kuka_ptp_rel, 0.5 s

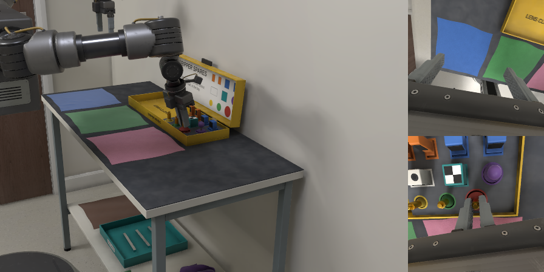R joints 99 28 -110 97 -67 -7 151, 598 -210 855, 26 3 -97, 12 -99 0, 13. L joints 139 30 -134 91 -74 40 141, 541 329 1093, 0 0 -100, 0 -100 0, 110. Torso joints 663. Base. Camera -215 -1605 1436, 50 78 -36, 85 -53 2

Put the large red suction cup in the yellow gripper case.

R: PTP_REL {A1 -0.51, A2 -0.14, A3 -0.10, A4 -0.41, A5 0.31, A6 -0.31, A7 -0.30}
R: GRIP(24.8)
